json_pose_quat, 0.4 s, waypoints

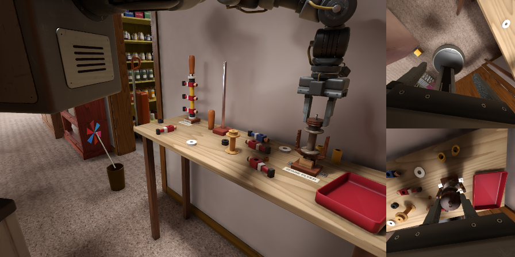R 379 -639 903, 0 0 -100, -67 -75 0, 44. L 315 37 1068, 0 0 -100, 0 -100 0, 110. Camera -251 -378 1081, 93 15 -33, 16 -99 -1
{"right": {"position": [0.379, -0.639, 0.903], "rotation": [0.000, 0.934, -0.357, 0.002], "gripper": 0.044}, "left": {"position": [0.315, 0.037, 1.068], "rotation": [0.000, -1.000, 0.000, 0.000], "gripper": 0.110}}

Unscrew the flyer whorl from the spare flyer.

{"right": {"position": [0.379, -0.639, 0.904], "gripper": 0.056}, "left": {"position": [0.314, 0.038, 1.068], "rotation": [0.000, -1.000, -0.001, 0.000]}}
